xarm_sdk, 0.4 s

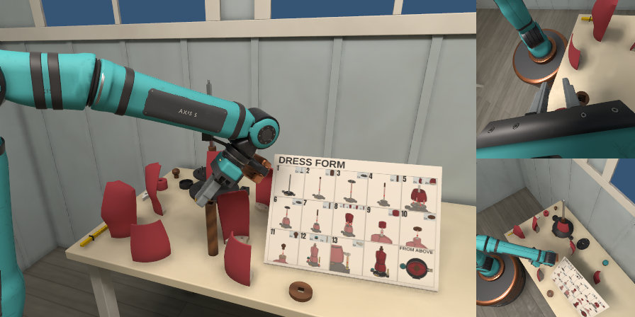R 261 -427 203, -14 66 -74, 99 10 -10, 28. Base. Camera -428 -456 582, 92 -9 -37, -10 -99 -2
arm.set_servo_cartesian([260.7, -426.7, 203.5, -172.5, -41.5, 90.7])
arm.set_gripper_position(213)
base.move(0.0, 0.0, 0.0)

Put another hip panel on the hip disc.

arm.set_servo_cartesian([216.5, -477.1, 175.4, -166.3, -47.1, 59.1])
